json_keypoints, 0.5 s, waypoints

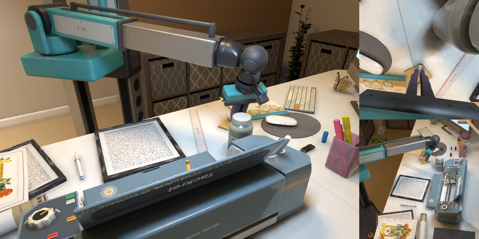R 136 762 26, -30 -16 -94, 47 -88 0, 9. Camera 919 828 473, -83 -29 -49, -31 95 -3
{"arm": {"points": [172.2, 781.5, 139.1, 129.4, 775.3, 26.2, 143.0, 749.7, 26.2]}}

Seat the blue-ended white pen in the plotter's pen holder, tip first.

{"arm": {"points": [173.0, 780.2, 142.2, 126.2, 781.7, 29.4, 147.8, 741.1, 29.3]}}
